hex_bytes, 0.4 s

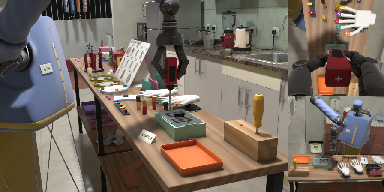R 97 242 1261, 0 100 2, 96 0 27, 35, tips 0 -28 175, 15 29 178, -15 29 178. Base. Camera 1300, -1 25 97, 100 4 0

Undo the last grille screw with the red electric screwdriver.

800800800800800800DDB800800800800800800800800800800800800
